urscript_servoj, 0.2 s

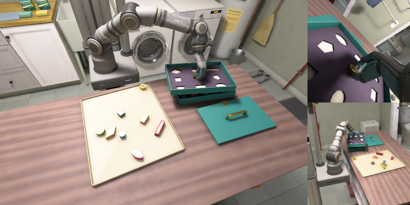R joints -52 45 22 62 -54 74 94, 390 453 972, 0 0 -100, 98 -20 0, 9, tips 13 27 104, 20 49 105, 6 49 105. Torso joints 524. Base. Camera 901 40 1478, -61 21 -76, 30 95 2
servoj([-0.9005, 0.7857, 0.3845, 1.0872, -0.9465, 1.2989, 1.6321])
rq_move(226)
set_thumb([0.013, 0.027, 0.104])
set_index([0.020, 0.049, 0.105])
set_middle([0.006, 0.049, 0.105])
set_torso([0.524])
set_base([0.000, 0.000, 0.0000])

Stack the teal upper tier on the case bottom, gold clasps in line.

servoj([-0.9707, 0.8987, 0.3840, 0.9324, -0.9709, 1.3048, 1.5820])
rq_move(255)
set_thumb([0.014, 0.042, 0.100])
set_index([0.018, 0.043, 0.102])
set_middle([0.005, 0.042, 0.102])
